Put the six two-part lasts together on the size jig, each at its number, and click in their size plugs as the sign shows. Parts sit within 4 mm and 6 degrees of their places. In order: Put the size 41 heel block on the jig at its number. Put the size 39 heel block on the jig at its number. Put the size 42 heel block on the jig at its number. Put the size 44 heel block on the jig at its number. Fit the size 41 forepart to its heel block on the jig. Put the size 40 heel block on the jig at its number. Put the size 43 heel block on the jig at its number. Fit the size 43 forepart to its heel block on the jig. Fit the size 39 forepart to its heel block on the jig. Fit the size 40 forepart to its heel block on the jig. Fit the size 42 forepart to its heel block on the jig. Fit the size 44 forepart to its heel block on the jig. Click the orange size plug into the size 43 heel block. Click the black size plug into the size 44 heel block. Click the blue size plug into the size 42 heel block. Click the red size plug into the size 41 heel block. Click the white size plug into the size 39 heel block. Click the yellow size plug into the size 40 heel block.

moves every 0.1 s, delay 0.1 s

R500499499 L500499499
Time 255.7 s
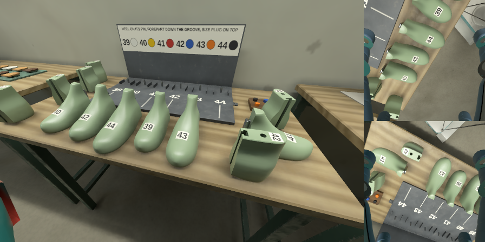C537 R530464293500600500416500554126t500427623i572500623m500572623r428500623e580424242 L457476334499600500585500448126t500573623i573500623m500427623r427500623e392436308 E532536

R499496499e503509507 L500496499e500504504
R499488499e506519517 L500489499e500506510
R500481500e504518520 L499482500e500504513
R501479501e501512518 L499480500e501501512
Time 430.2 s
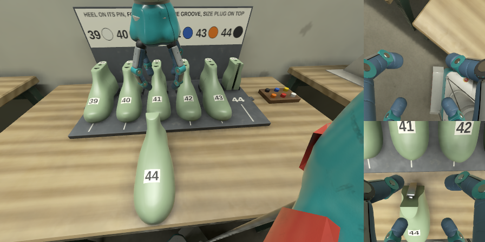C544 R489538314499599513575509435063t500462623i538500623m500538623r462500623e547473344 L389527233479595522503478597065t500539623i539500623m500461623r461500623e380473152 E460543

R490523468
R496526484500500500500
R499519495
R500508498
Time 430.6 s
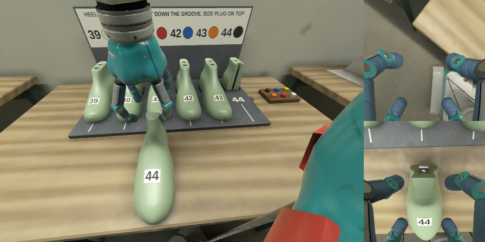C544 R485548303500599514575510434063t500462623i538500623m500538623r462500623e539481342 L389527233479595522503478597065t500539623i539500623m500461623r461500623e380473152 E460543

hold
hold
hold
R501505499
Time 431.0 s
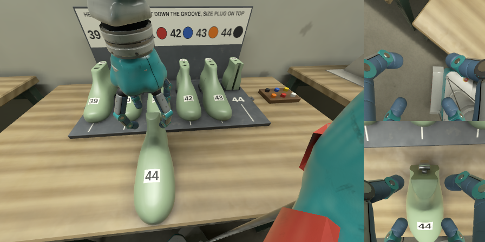C544 R485550303499599514575510434063t500462623i538500623m500538623r462500623e539481342 L389527233479595522503478597065t500539623i539500623m500461623r461500623e380473152 E460543

R501512497501500500500t500504500i497500500m500496500r503500500
R501518497t500512500i489500500m500488500r511500500
R500521499t500512500
R500518500t500512500i489500500m500488500r511500500
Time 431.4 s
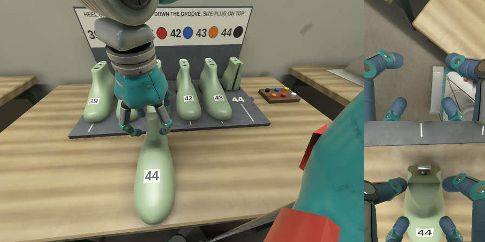C544 R485557302500599515575510434046t500471623i531500623m500530623r470500623e538486340 L389527233479595522503478597065t500539623i539500623m500461623r461500623e380473152 E460543

R501513499t500498500i498500500m500488500r511500500
R501507499t500506498i491500498m500493498r507500498
Rt500517492i477500490m500480490r519500491
Rt500513495i484500494m500487493r512500494
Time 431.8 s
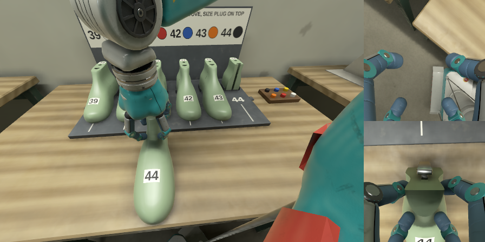C544 R485560302500599515575510435040t500472623i529500623m500526623r475500622e538488340 L389527233479595522503478597065t500539623i539500623m500461623r461500623e380473152 E460543

Rt500508497i491500497m500492496r507500497
Ri491500497r506500498
R501502500
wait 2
R501500500e498497500
R501498500
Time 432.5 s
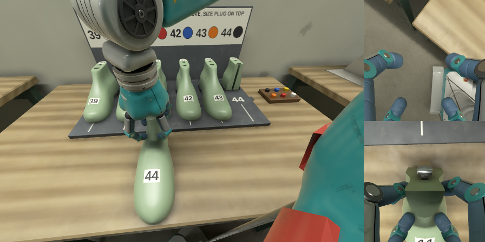C544 R485560302499599515575510435040t500472623i529500623m500525622r475500622e538488340 L389527233479595522503478597065t500539623i539500623m500461623r461500623e380473152 E460543

Rt500509497i489500497m500492498
R501498500t500510497i487500496m500491498r507500498
Rt500511496i486500495m500490497r509500497
Rt500512495i485500494m500489496r510500496
Rt500513495i483500493m500488495r511500495
Rt500514495i482500493m501486495r512500495
Rt500515494i481500492m501485494r513500494
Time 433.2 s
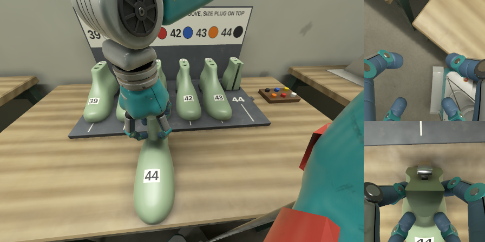C544 R486560302500599514575510434038t500473623i528500622m500524622r476500622e538487340 L389527233479595522503478597065t500539623i539500623m500461623r461500623e380473152 E460543

Ri480500492m501484494r515500494
Rt500516493i479499491m501483493r516499493
Rt500517493i478499490m501482492r517499492
Rt500518492i476499489m501480491r518499491
Rt500519492i475499489m501479491r519499491
Rt500520491i474499488m501478490r521499490
Ri473499487m501477489r522499489
R500498500t500521490i472499486m501476488r523499488
R501489501t500522489i471499485m501475487r524499487
R503477502i470499484m501474486r525499486
R509465507t500523488i469499483m501474485r526499485
R518458515t500524488i468499482m501472484r528499484
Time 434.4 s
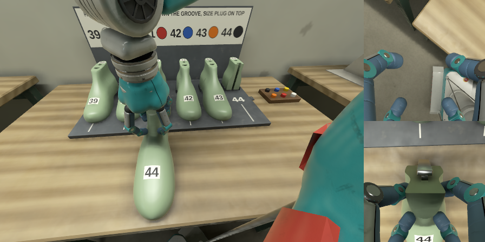C544 R487554303500599515575510434037t500474622i527500622m500524622r476500622e541482342 L389527233479595522503478597065t500539623i539500623m500461623r461500623e380473152 E460543

R526460523499499500500i467499481m501471483r529499483
R532466528t500525487i466499480m501470482r530499482
R535473531498499500500t500526486i465499479m501469481r530499480
R536478533i465499478m501468480r531499479e556476497
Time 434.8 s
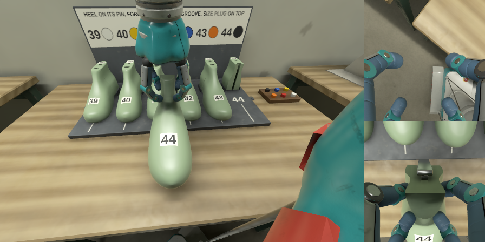C544 R500537316499599514576510435036t500474622i527500622m500524622r477500622e562470345 L389527233479595522503478597065t500539623i539500623m500461623r461500623e380473152 E460543

R537482534t500527485i464499477m501468479r532499478e558477493
R538483534498499500500t500528484i463499476m501467478r533499477e556480487
R537484534i462499475m501466477r534499476e552481483
R538484535498500500500t500529483i461499474m501465476r535499475e548481479
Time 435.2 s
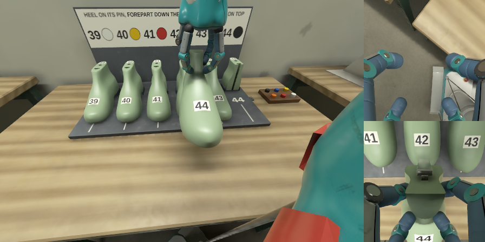C544 R515532329499599512576509436036t500474622i527500622m500524622r477500622e586461340 L389527233479595522503478597065t500539623i539500623m500461623r461500623e380473152 E460543

R538483535
R538483535498499499500
R538484535
R537484535
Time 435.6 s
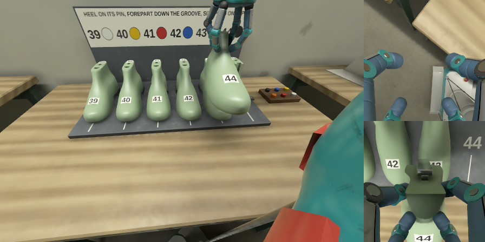C544 R532525345499600510577507436036t500474622i527500622m500523622r477500622e603454330 L389527233479595522503478597065t500539623i539500623m500461623r461500623e380473152 E460543

R537484535499500500500
R538484535498499500500i461499474m501465475r535499475
R537490534i461499474m501465475r535499475
R536498533i461499475m501465476r535499475
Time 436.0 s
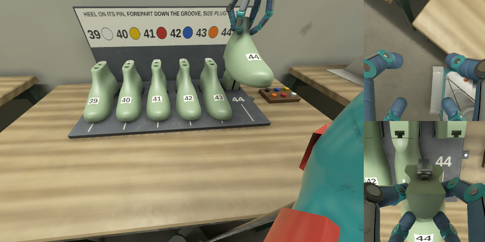C544 R548519361499600508577506437036t500474622i527500622m500523622r477500622e611451322 L389527233479595522503478597065t500539623i539500623m500461623r461500623e380473152 E460543

R526509524499500500500i461499475m501465476r535499475
R512518510i461499475m501465476r535499475
R504514503i461499475m501465476r535499475
Ri461499475m501465476r535499475
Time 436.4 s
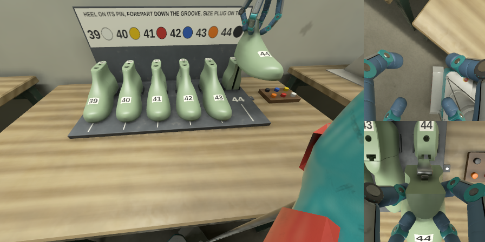C544 R558525370499600508577505437036t500474622i527500622m500523622r477500622e612452322 L389527233479595522503478597065t500539623i539500623m500461623r461500623e380473152 E460543

Ri461499475m501465476r535499475
Ri461499475m501465476r535499475
R500498499i461499475m501465476r535499475
R500499498499500499500i461499475m501465476r535499475
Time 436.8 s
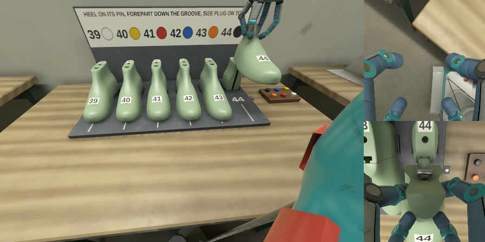C544 R558525370499600508577505437036t500474622i527500622m500523622r477500622e612452322 L389527233479595522503478597065t500539623i539500623m500461623r461500623e380473152 E460543

R500500496499500497500i461499475m501465476r535499475
R500502496i461499475m501465476r535499475
R500503497500499499500i461499475m501465476r535499475
R500503498i461498475m501465476r535498475
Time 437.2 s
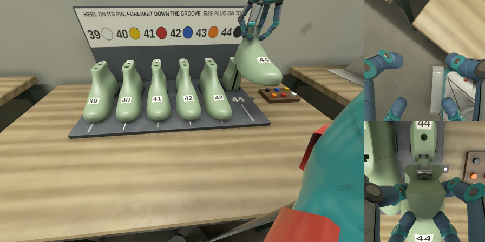C544 R558527369502600508578503437036t500474622i527500622m500523622r477500622e612452323 L389527233479595522503478597065t500539623i539500623m500461623r461500623e380473152 E460543

R500502499i461498475m501465476r535498475
R501503500i461498475m501465476r535498475
R501503501i461498475m501465476r535498475
R500503501i461498475m501465476r535498475
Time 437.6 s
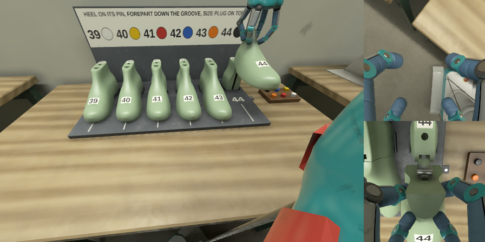C544 R558529369502600508578503438036t500474622i527500622m500523622r477500622e611453323 L389527233479595522503478597065t500539623i539500623m500461623r461500623e380473152 E460543

R500503500i461498475m501465476r535498475
R500503499t500529484i461498475m501465476r535498475
R500503499i461498475m501465476r535498475
R500503499i461498475m501465476r535498475
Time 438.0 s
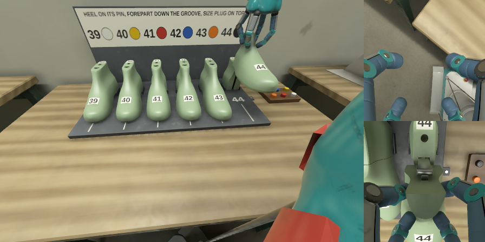C544 R558532369502600508578503438036t500474622i527500622m500523622r477500622e611454324 L389527233479595522503478597065t500539623i539500623m500461623r461500623e380473152 E460543

R500503499i461498475m501465476r535498475
R500503499i461498475m501465476r535498475
R500502499i461498475m502465476r535498475
R501500499i461498475m502465476r535498475
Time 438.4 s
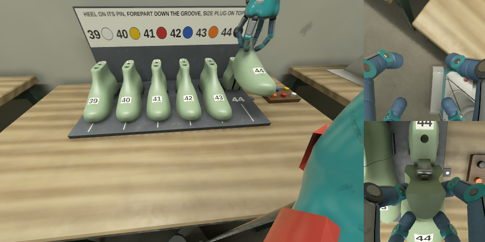C544 R558535369502600508578503438036t500474622i527500622m500523622r477500622e610454325 L389527233479595522503478597065t500539623i539500623m500461623r461500623e380473152 E460543

Ri461498475m502465476r535498475
R500498499i461498474m502465475r535498474
Ri461498474m502465475r535498474
Ri461498474m502465475r535498474
Ri461498474m502465475r535498474
R500500499i461498474m502465475r535498474
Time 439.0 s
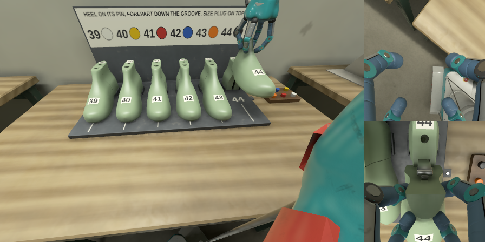C544 R558535369502600508578503438036t500474622i527500622m500523622r477500622e610455325 L389527233479595522503478597065t500539623i539500623m500461623r461500623e380473152 E460543

R501506499499501500500i461498474m502465475r535498474
R501514499t500528484i461498474m502465475r535498474
R500519500i461498474m502465475r535498474
R500521500i461498474m502465475r535498474
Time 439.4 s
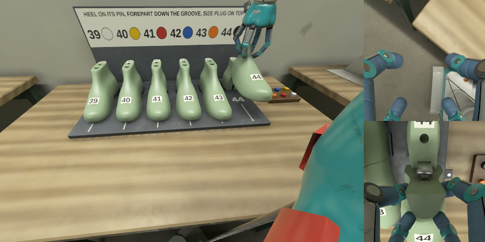C544 R558541369502600508578503437036t500474622i527500622m500523622r477500622e609457326 L389527233479595522503478597065t500539623i539500623m500461623r461500623e380473152 E460543

R501521499i461498474m502465475r535498474e493506507
R500520499i461498474m502465475r535498474
R500519499i461498474m502465475r535498474
R501518499i461498474m502465475r535498474
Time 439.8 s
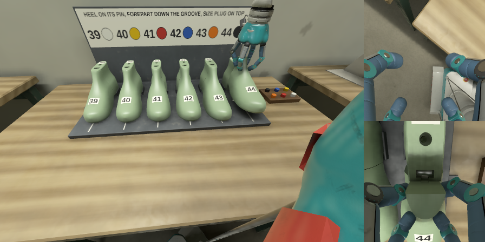C544 R558552369502600508578503437036t500474622i527500622m500523622r477500622e606460329 L389527233479595522503478597065t500539623i539500623m500461623r461500623e380473152 E460543

R501513499i461498474m502465475r535498474
R500507499i461498474m502465475r535498474
R500501499i461498474m502465475r535498474
Ri461498474m502465475r535498474
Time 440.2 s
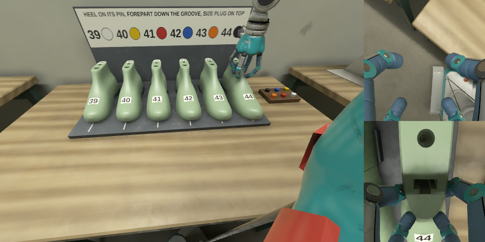C544 R558556370503600508578503437036t500474622i527500622m500523622r477500622e605462331 L389527233479595522503478597065t500539623i539500623m500461623r461500623e380473152 E460543

Ri461498474m502465475r535498474
Ri461498475m502465476r535498474
R500500499500500500500t500518492i474498488m501477488r524498487
Rt500503499i495500499m500496499r504500499
Rt500499500i501500500m500501500r499500500
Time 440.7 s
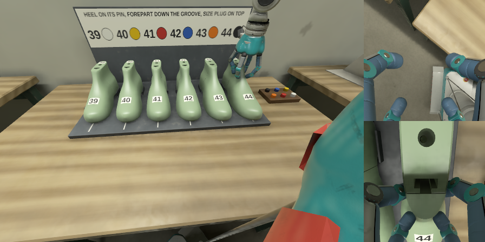C544 R558556369503600509578503437038t500472622i529500623m500524622r476500622e605462331 L389527233479595522503478597065t500539623i539500623m500461623r461500623e380473152 E460543

Rt500498500i502500500m500503500r497500500
Rt500497500i503500500m500504500r496500500
Rt500494500i505500500m500510500r491500500
Rt500490501i509500501m500511501r489500501
Ri509500501m500510501
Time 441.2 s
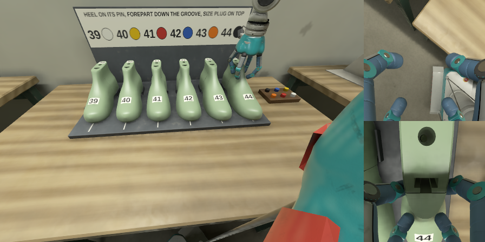C544 R558557369503600508578503437049t500468622i533500623m500530623r471500622e605463331 L389527233479595522503478597065t500539623i539500623m500461623r461500623e380473152 E460543

Rt500496501i504500501r494500501
Rm500503500
R501494500t500501500i499500500r498500500
R501484500
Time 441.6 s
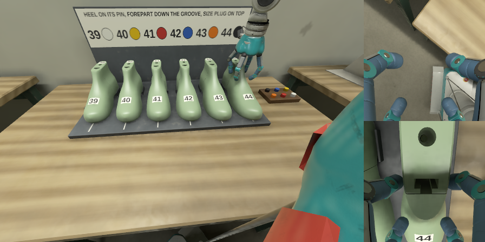C544 R558557369503600508578503437062t500462623i539500624m500537623r463500623e605462330 L389527233479595522503478597065t500539623i539500623m500461623r461500623e380473152 E460543

R503474499
R510465498
R520468497499500500500t500507500i493500500m500493500r507500500
R534486496498501500500t500512500i487500500m500488500r512500500
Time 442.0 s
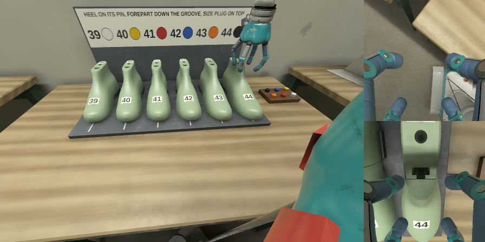C544 R562543369503600508578503437060t500464623i537500624m500537623r463500623e611456325 L389527233479595522503478597065t500539623i539500623m500461623r461500623e380473152 E460543

R545503495497501501500t500512500i487500500m500488500r512500500
R548512494497500501500t500504499i495500499m500496499r504500499
R546517494497500501500t500512495i483500493m500484494r516500494
R542523495t500504500i496500500m500496500r504500500
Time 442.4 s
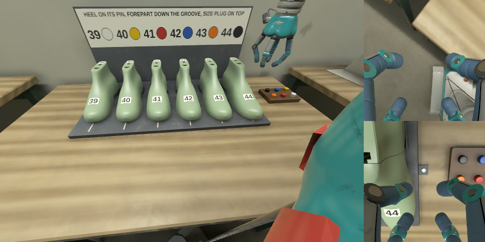C544 R580547367502600504577501436040t500474623i526500623m500527623r473500623e617452318 L389527233479595522503478597065t500539623i539500623m500461623r461500623e380473152 E460543

R536529496498500500500t500511497i484500494m500485495r514500495
R529536496498501500500t500496503i504500503m500504503r496500503
R518538497t500497501i504500502m500503502r497500502
R509531499
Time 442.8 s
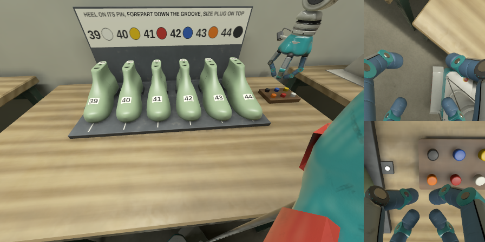C544 R594561365501600501577500436024t500480622i517500621m500518621r482500621e616457320 L389527233479595522503478597065t500539623i539500623m500461623r461500623e380473152 E460543

R503521499
R501510499
hold
hold
